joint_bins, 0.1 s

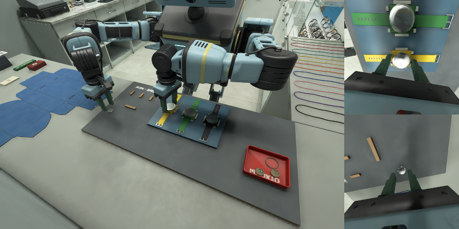R joints 135 43 -98 95 -80 90 -39, 551 -235 49, 0 1 -100, 100 0 0, 32. L joints 133 17 -91 104 -80 89 166, 444 13 47, -1 0 -100, 98 -20 -1, 55. Torso joints 325. Base. Camera 869 262 493, -61 -35 -71, -45 89 -5

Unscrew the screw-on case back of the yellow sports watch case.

128 128 128 128 128 128 128 75 128 128 129 128 128 129 90 127 128 128 128 128
